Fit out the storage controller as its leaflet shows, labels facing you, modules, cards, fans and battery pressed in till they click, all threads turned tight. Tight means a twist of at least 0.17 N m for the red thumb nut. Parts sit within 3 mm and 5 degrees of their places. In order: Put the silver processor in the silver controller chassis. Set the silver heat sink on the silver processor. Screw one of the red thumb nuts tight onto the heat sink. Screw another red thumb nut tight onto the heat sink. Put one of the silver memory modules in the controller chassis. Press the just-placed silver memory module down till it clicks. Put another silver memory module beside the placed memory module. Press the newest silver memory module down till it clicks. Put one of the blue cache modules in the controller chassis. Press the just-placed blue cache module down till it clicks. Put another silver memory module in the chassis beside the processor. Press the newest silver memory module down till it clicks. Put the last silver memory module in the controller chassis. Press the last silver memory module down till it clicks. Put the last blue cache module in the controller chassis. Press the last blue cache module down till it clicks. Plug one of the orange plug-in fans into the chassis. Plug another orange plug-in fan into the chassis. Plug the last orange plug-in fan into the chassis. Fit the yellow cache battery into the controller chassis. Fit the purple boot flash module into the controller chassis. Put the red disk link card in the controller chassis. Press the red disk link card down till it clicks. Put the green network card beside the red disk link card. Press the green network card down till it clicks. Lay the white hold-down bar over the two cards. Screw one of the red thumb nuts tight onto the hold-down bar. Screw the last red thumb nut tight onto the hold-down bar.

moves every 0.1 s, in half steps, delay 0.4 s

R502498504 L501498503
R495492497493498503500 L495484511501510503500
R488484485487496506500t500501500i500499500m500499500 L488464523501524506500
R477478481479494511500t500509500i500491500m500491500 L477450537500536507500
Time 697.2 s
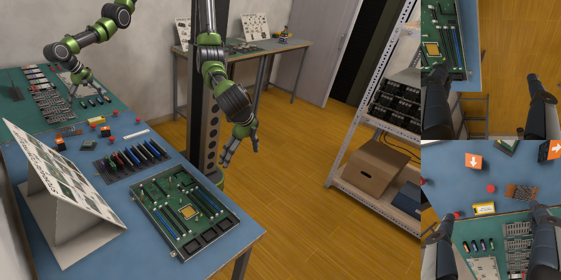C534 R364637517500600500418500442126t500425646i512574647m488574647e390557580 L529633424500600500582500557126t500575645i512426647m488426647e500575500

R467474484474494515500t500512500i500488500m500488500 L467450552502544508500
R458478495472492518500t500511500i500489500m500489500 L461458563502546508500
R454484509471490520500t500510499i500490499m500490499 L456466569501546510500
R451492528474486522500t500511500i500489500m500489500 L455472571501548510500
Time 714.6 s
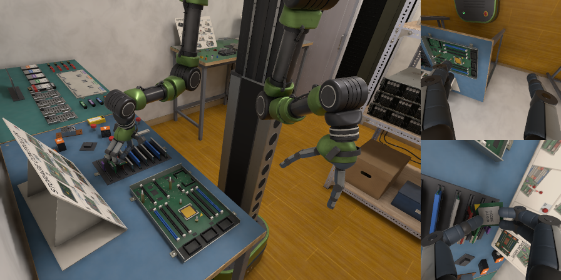C534 R423655433476592468467461414024t500479629i512520631m488520631e476598509 L565611371469595505565525428126t500575645i512426647m488426647e557597453

R628498425499520468500
R627498422504520467500
R627498419512522470500
R623498417520522472500
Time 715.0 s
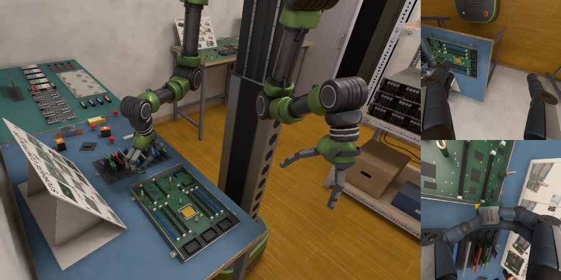C534 R444655422485591463453460421024t500479629i512520631m488520630e478598509 L565611371469595505565525428126t500575645i512426647m488426647e557597453

R616500417529524476500
R609506420536522480500
R595524428542522486500
R579542439543520492500
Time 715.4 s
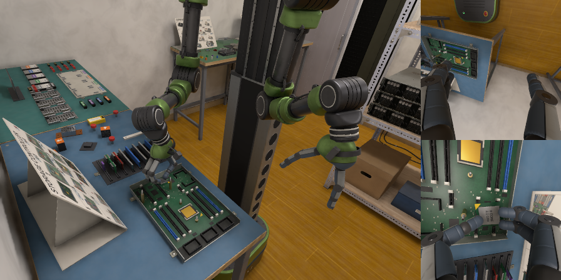C534 R465655410496594467438471427024t500479629i512520631m488520630e477597501 L565611371469595505565525428126t500575645i512426647m488426647e557597453

R553558458536516495500
R531564477527512498500
R514550492515508498500
hold
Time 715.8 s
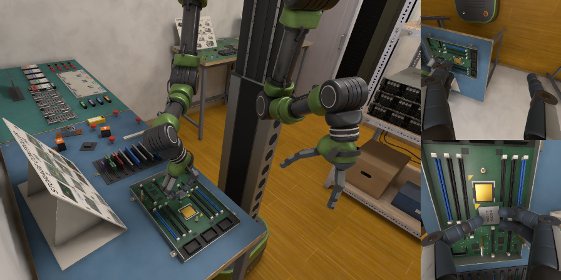C534 R482657397502599487427492432024t500479629i512520631m488520630e477591481 L565611371469595505565525428126t500575645i512426647m488426647e557597453

hold
R500502504500500500500
hold
R499498502
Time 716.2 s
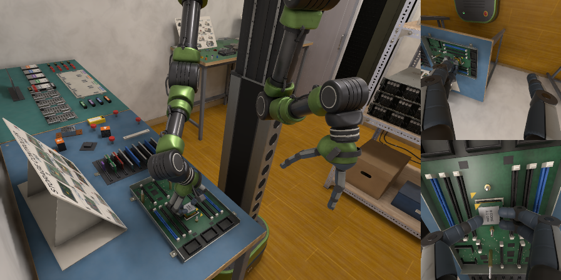C534 R487667393503600502423503437024t500479629i512520631m488520630e478580462 L565611371469595505565525428126t500575645i512426647m488426647e557597453

hold
hold
hold
R498498506
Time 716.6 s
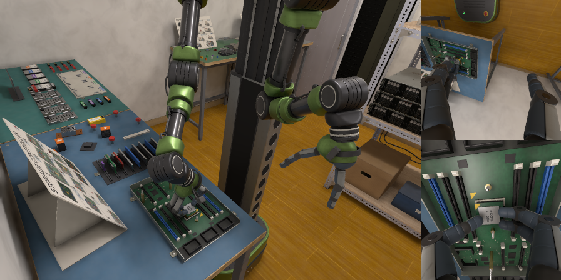C534 R488668394503600503423504437024t500479629i512520631m488520630e478579461 L565611371469595505565525428126t500575645i512426647m488426647e557597453

hold
hold
L501498503
hold
hold
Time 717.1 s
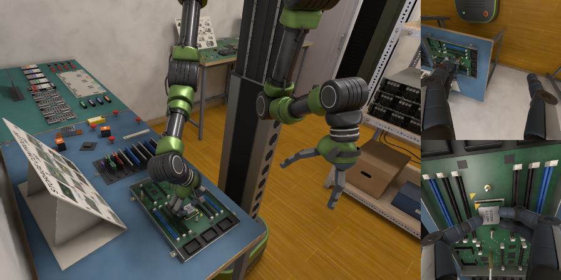C534 R487668393503600503423504437024t500479629i512520631m488520630e478579461 L565611371469595505565525428126t500575645i512426647m488426647e557597453

R498500503498500499500
R497502505497498498500m500498500
R497508505
R498514506
R500518504
R500518504
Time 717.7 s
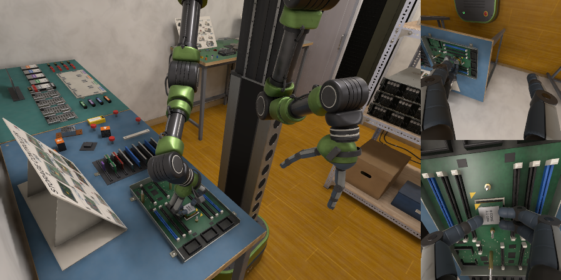C534 R487668394503600503423504437024t500479629i512520631m488520630e478580461 L565611371469595505565525428126t500575645i512426647m488426647e557597453

hold
hold
R500504504
R500502504
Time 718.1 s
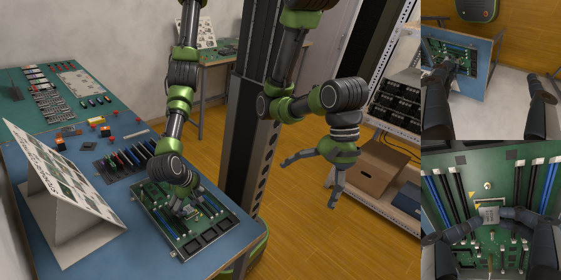C534 R487670394504600502423504436024t500480629i512520631m488520631e478579461 L565611371469595505565525428126t500575645i512426647m488426647e557597453

hold
hold
Rt500502499i500498499m500499499
Rt500501500i500499500m500499500
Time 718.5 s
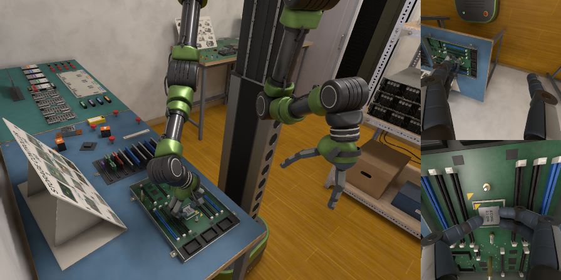C534 R487671394504600501423504436024t500480629i512520631m488520631e477579460 L565611371469595505565525428126t500575645i512426647m488426647e557597453

Rt500498500i500502500m500502500
Rt500497500i500503500m500503500
Rt500496500i500504500m500504500
hold
Ri500503500m500504501
hold
Ri500502500m500503501
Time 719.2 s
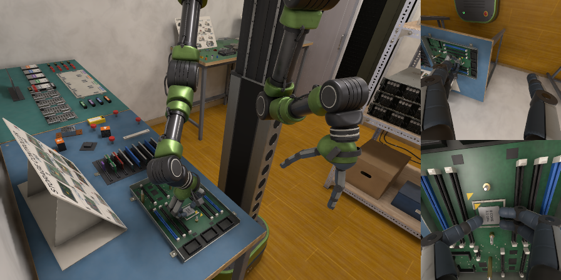C534 R487671394504600501423504436026t500478629i512521631m488521631e477579460 L565611371469595505565525428126t500575645i512426647m488426647e557597453

R501498503i500501500
R501490503
R501476503m500502501
R501462503m500501500
R499450502i500499500m500499500
R500454504
